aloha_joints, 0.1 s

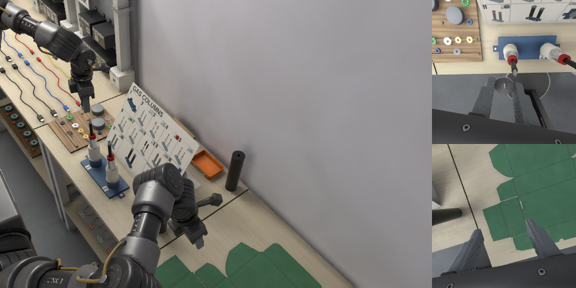R joints 150 48 -128 114 -76 25 -30, 484 -371 331, 26 0 -97, 0 -100 0, 64. L joints 142 32 -124 113 -72 39 -26, 457 264 303, -3 1 -100, -16 -99 0, 27. Torso joints 657. Camera 117 -787 1255, 48 51 -72, 80 -58 13
[2.479, 0.561, -2.173, 1.973, -1.249, 0.685, -0.449, 0.24, 2.616, 0.829, -2.233, 1.998, -1.327, 0.436, -0.526, 0.58, 0.657]

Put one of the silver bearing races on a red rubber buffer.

[2.475, 0.537, -2.137, 1.976, -1.232, 0.677, -0.414, 0.00, 2.615, 0.828, -2.233, 1.998, -1.326, 0.436, -0.525, 0.58, 0.657]
